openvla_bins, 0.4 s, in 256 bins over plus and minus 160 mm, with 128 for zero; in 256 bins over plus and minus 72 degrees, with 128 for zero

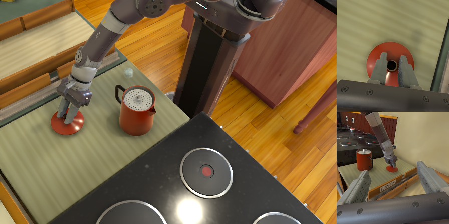R -259 -502 1094, -4 86 -51, -88 -27 -38, 94. L -339 16 1017, -45 79 40, -78 -57 25, 25. Base. Camera 930, 15 -56 -81

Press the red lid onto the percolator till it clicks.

128 128 128 128 128 128 255 138 115 110 128 128 128 0 128 128 128
